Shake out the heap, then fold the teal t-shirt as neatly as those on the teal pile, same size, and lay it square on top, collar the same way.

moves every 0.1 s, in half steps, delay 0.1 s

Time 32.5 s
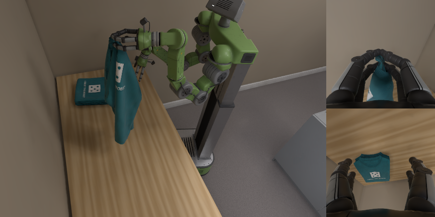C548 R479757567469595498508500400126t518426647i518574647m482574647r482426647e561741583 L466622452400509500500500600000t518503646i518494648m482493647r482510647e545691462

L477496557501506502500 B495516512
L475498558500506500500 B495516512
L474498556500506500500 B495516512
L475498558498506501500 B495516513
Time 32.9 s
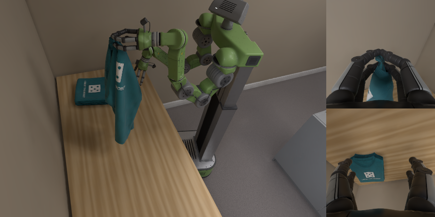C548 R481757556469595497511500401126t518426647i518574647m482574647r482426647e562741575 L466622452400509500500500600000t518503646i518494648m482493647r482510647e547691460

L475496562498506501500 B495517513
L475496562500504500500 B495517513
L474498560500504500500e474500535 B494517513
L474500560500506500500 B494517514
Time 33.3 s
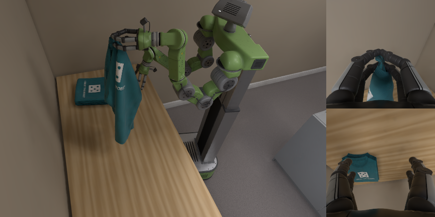C548 R483757545469595495515500401126t518426647i518574647m482574647r482426647e563741567 L466622452400509500500500600000t518503646i518494648m482493647r482510647e548690459

L475498562500506500500 B494518514
L475498562500506500500 B495518513
L474498563501506502500 B495518513
L473498561501506502500 B495517513
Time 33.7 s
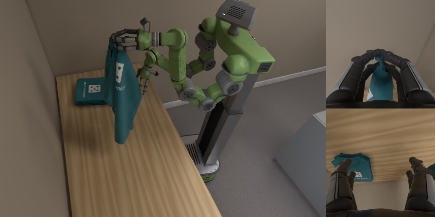C548 R486757533470595494519500402126t518426647i518574647m482574647r482426647e566741558 L466622452400509500500500600000t518503646i518494648m482493647r482510647e550690457

L473498561500506500500 B494517514
L474498560 B494517513
L477496561498504501500 B494517513
L478498558499506503500 B495517513
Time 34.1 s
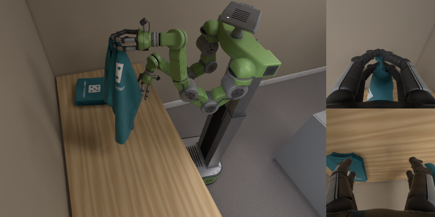C548 R490757521470595493523500403126t518426647i518574647m482574647r482426647e568741549 L466622452400510500500500600000t518503646i518494648m482493647r482510647e554689455

L475498558501506502500 B495516513
L474498556500506500500 B495516512
L474500556500506500500 B495516512
L479498556 B495516512
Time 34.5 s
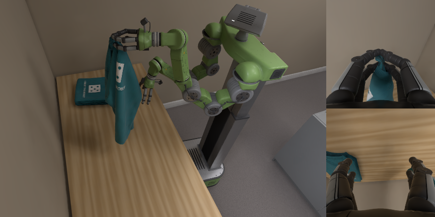C548 R493757510470595492526500403126t518426647i518574647m482574647r482426647e570741541 L466622452400509500500500600000t518503646i518494648m482493647r482510647e557688454

L480498550501504502500 B495515512
L482496549500504500500 B496514511
L481498548500504500500 B496513511
L478498547500504500500 B496513510
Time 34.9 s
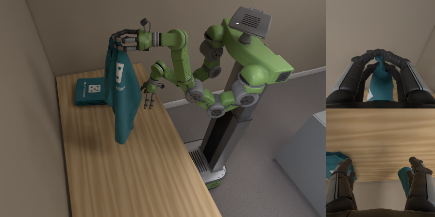C548 R497757500470595491529500404126t518426647i518574647m482574647r482426647e573741533 L466622451400509499499500600000t518503646i518494648m482493647r482510647e561686452

L480500546500504500500 B496513510
L484498541501504502500e488500519 B496512509
L487498537499504503500e486500520 B496511509
L486496536498504501500 B497511508
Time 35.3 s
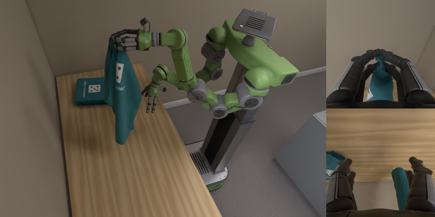C548 R500757492471595490532500405126t518426647i518574647m482574647r482426647e575741527 L466622452400509499499500600000t518503646i518494648m482493647r482510647e564685450

L488496536500504500500 B497510508
L488500532 B497509507
L488498527501502502500 B497508506
L491496528 B498508505
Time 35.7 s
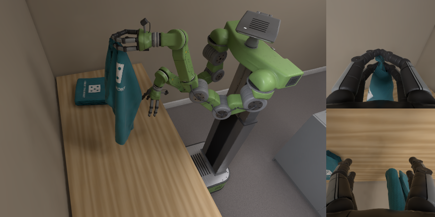C548 R503757485471595489534500406126t518426647i518574647m482574647r482426647e577741522 L466622451400509499499500600000t518503646i518494648m482493647r482510647e566684449

L492498523500502500500 B498507505
L495498519500504500500 B498506505
L495498516 B498505504
L498498513 B499504503
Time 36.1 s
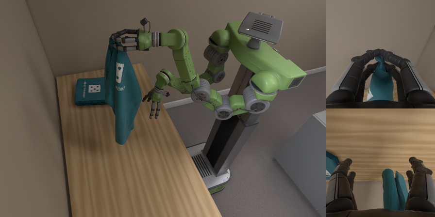C548 R505757481471595489536500407126t518426647i518574647m482574647r482426647e579741519 L466622451400509499499500600000t518503646i518494648m482493647r482510647e568683448

L500498512 B499503502
L500498509 B499502502
hold
L504498502
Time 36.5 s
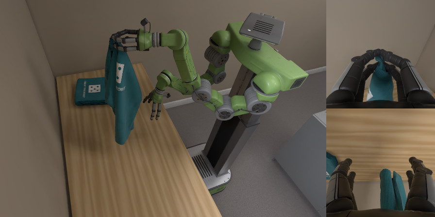C548 R506757479471595489536500407126t518426647i518574647m482574647r482426647e580741518 L466622451400509499499500600000t518503646i518494648m482493647r482510647e569682447

L503498501
hold
hold
hold
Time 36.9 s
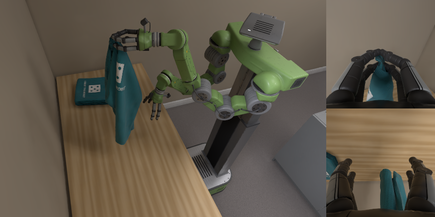C548 R506757479471595489536500407126t518426647i518574647m482574647r482426647e580741518 L466622452400509499499500600000t518503646i518494648m482493647r482510647e569682448

hold
hold
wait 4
R501500502501500502500
R497502506505498504500
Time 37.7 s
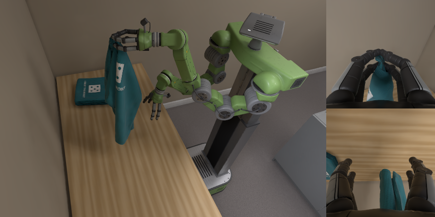C548 R506757479471595489536500407126t518426647i518574647m482574647r482426647e580741518 L466622451400509499499500600000t518503646i518494648m482493647r482510647e569682448

R491506512510496506500
R486508520515492510500
R480510525520490514500
R475512533524488518500
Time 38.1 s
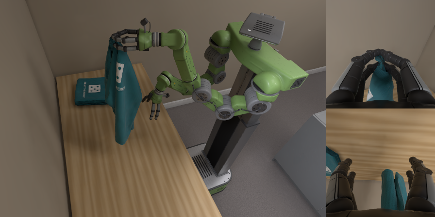C548 R504758481468594494539507408126t518426647i518574647m482574647r482426647e580742518 L466622451400509499499500600000t518503646i518494648m482493647r482510647e569682448

R469514538530486520500
R465512543536482523500
R461506545542480525500
R459502546547476526500
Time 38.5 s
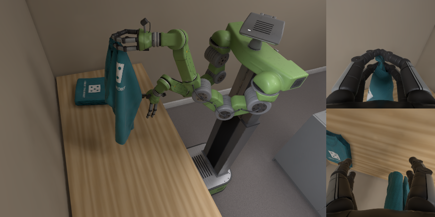C548 R497761489455589509546531417126t518426647i518574647m482574647r482426647e582745518 L466622451400509499499500600000t518503646i518494648m482493647r482510647e569682448

R457494545552472528500
R455488542558470529500
R456478536563468531500
R457470526571464531500
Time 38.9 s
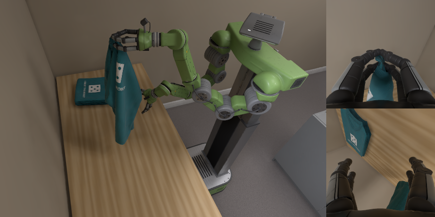C548 R487760499437572528551566444126t518426647i518574647m482574647r482426647e585749519 L466622451400509499499500600000t518503646i518494648m482493647r482510647e569682448

R461462513575460531500
R467458498579458531500
R473454481582456532500
R484454459587454531500
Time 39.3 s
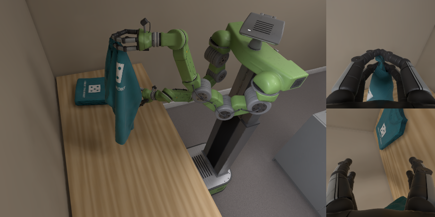C548 R477752503416540537543590500126t518426647i518574647m482574647r482426647e590753522 L466622451400509499499500600000t518503646i518494648m482493647r482510647e569682448

R494458437591452531500
R507466418592450533500
R518480402594448532500
R530494394591448531500
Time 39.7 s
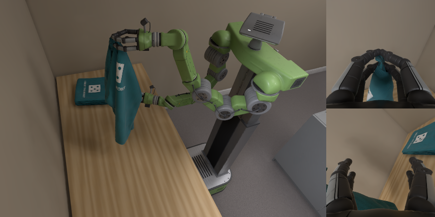C548 R474743491402502519514575565126t518426647i518574647m482574647r482426647e596756526 L466622451400509499499500600000t518503646i518494648m482493647r482510647e569682448

R535510395584448531500
R535528404575450527500
R530542419566452523500
R521550440555454515500
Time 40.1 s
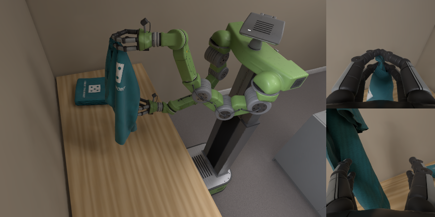C548 R480744469404483479475524594126t518426647i518574647m482574647r482426647e601759530 L466622451400509499499500600000t518503646i518494648m482493647r482510647e569682448

R507556464542458509500
R496556489531462501500e495522498
R487552510521466497500e489510497
R484546529514470492500e484500495
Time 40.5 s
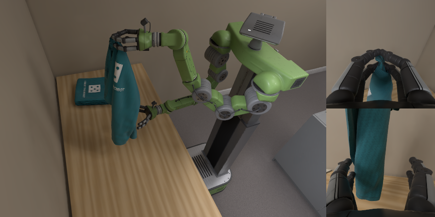C548 R482756459416489448448492585126t518426647i518574647m482574647r482426647e602763531 L466622451400509499499500600000t518503646i518494648m482493647r482510647e569682448

R485546543510472490500e482500496
R489542550508476486500e478498498
R493538552507478487500e478498501
R499536556507478487500e478498501
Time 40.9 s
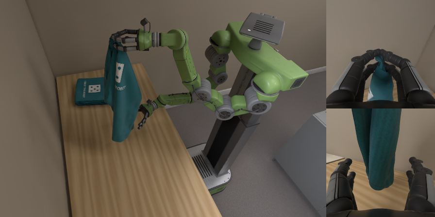C548 R479765467427498431432490572126t518426647i518574647m482574647r482426647e599763530 L466622452400509499499500600000t518503646i518494648m482493647r482510647e569682448

R505534557505480488500e479498503
R509530557506482490500e482498505
R514528557506484490500e482498505
R517526555506486490500e483498507
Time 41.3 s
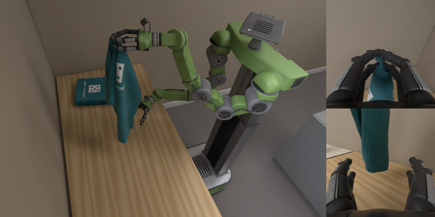C548 R479773479438507422422494562126t518426647i518574647m482574647r482426647e595763531 L466622452400509499499500600000t518503646i518494648m482493647r482510647e569682448

R520524551504486491500e486496508
R518520545505488493500
R518518540505490493500
R518514536504492495500
